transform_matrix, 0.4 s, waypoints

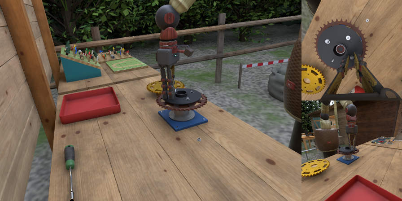R 728 140 127, 1 0 -100, 42 91 0, 19. Base. Camera 711 877 435, 12 -90 -41, -99 -9 -8
matrix: -0.905 0.425 0.005 0.728 0.425 0.905 0.003 0.140 -0.004 0.005 -1.000 0.127; gripper: 0.019
base: 0.000 0.000 0.000

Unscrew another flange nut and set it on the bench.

matrix: -0.125 0.992 0.003 0.728 0.992 0.125 0.000 0.139 0.000 0.003 -1.000 0.128
